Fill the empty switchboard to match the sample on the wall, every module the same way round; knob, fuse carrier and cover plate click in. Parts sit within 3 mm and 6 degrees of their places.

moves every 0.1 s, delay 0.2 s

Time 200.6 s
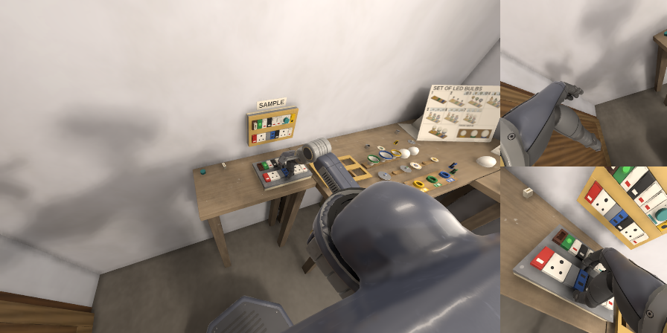C545 R541634380500600500467500595043t514517624i523574625m506575625r490542556l478541551e589610293 L384567258500600500557500418096t515512623i521394624m504394625r487393622l472396602e386559172 E465545

R500483500t501499500i500502500m500501500r500498507l501498506e506490507
R500483499t501501500r500499504l500499504e505491507
R500489499r500500504l500500503
Ri500499500r500500502l500500502
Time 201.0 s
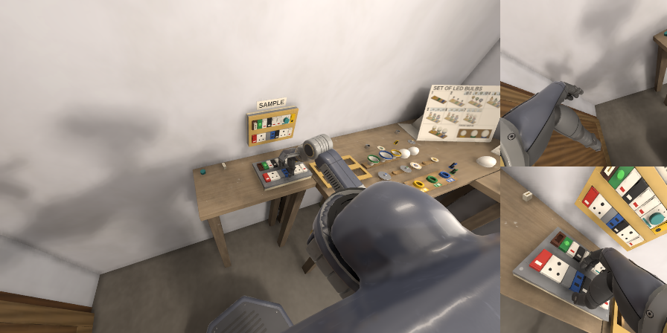C545 R541630380500600500467500595054t514513624i523581625m506581625r490541560l478540554e590607294 L384567258500600500557500418096t515512623i521394624m504394625r487393622l472396602e386559172 E465545

Rr500500502
Rr500500502
R501499499l500500501
Rt500497501i499504501m500495498
Rt500489501i497512501m499482489
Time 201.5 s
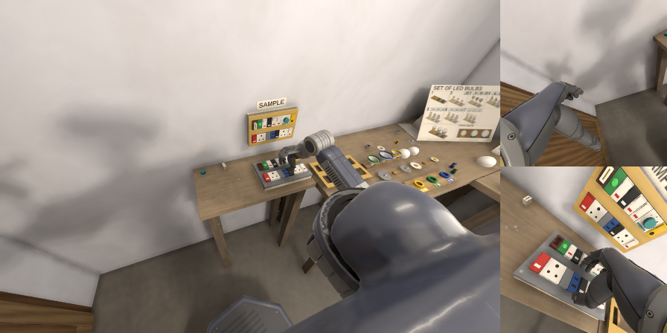C545 R541628380500600500467500595051t515514624i523580625m506580625r490541565l478539558e591606296 L384567258500600500557500418096t515512623i521394624m504394625r487393622l472396602e386559172 E465545

Rt500481500i494520500m499469471r500499500
Rt500478498i494520497m500470458l501500501
Ri494513497m501484464r500499501
Ri498505498m501494478
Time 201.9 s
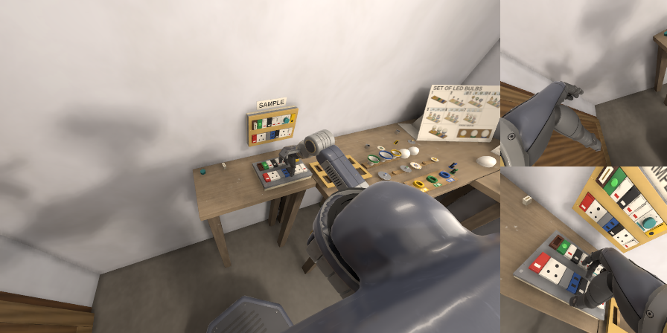C545 R541627380500600500467500595061t515500625i519597627m505554606r490541566l478540559e591605296 L384567258500600500557500418096t515512623i521394624m504394625r487393622l472396602e386559172 E465545

Ri498504498
Rm500499496
R500500499t500504501i499498500
R493500500500502501500t500515501i500491500
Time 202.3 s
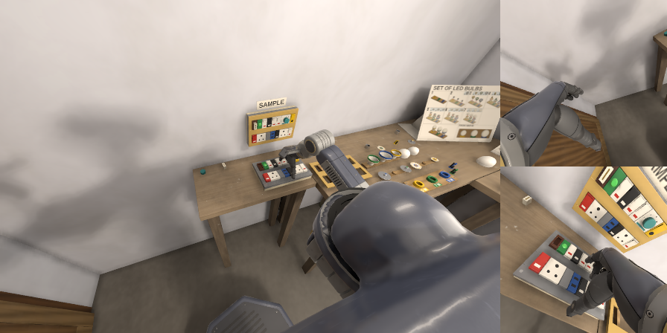C545 R541627380500600500467500595070t515488623i515603625m506544576r490540566l479539560e591605296 L384567258500600500557500418096t515512623i521394624m504394625r487393622l472396602e386559172 E465545

R483500501500505501500t500516501i500489500
R471500502500509501500t500513500
R460500502500513501500t500512500i500490500
R453499503500515501500t500514500i500488500
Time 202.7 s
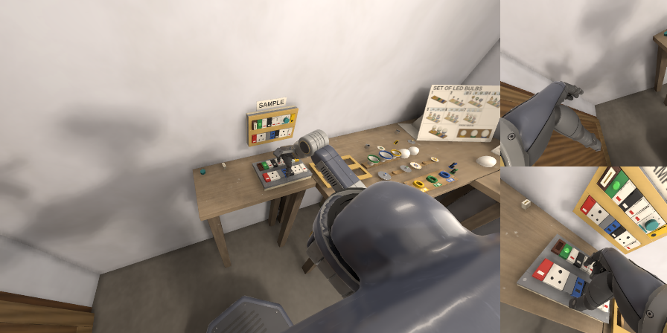C545 R536628380499600500473500596050t515503624i515591626m506544575r490540566l479539560e590606298 L384567258500600500557500418096t515512623i521394624m504394625r487393622l472396602e386559172 E465545

R449499503500516502500t500514500i500488500e471497537
R449500503500516502500t500511500i500489500
R449500504500516502500t500499500i500498500
R449499504500516502500t501503499i501493499m500500499r500500498l500500499
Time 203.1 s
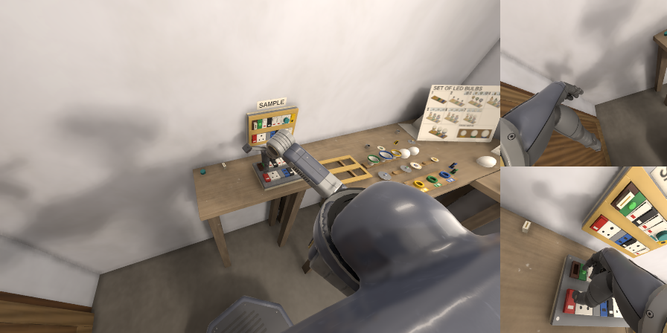C545 R514628382497600500495500600029t515518624i515579625m506544575r490540566l479539560e579607311 L384567258500600500557500418096t515512623i521394624m504394625r487393622l472396602e386559172 E465545

R449499503500516502500t500501500i500495500m501500500r500500499l500499500e453491531
R449500503501517502500t500503500m501500500e451489527
R449500503501517502500t499503500m500500501r500500501e447489522
R448499503501516502500t500505499i500495499m499500500r500501500l500500499e444488517
